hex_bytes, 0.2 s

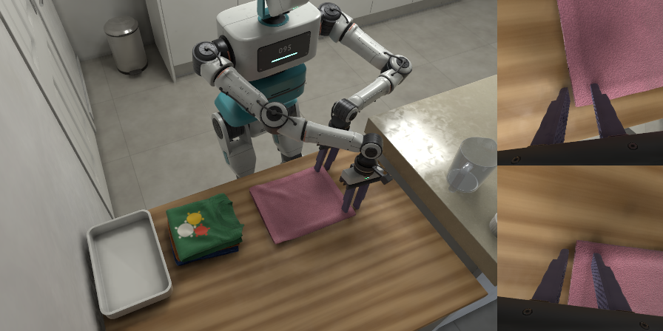R 323 1132 730, -9 98 -19, -91 -16 -38, 36. L 247 1134 904, -17 98 -11, -90 -20 -38, 33. Base. Camera 1952, -2 78 63, 100 2 0

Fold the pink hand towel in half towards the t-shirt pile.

7F680D8287FD7F7801C4980080781D8007F6802C69800800800
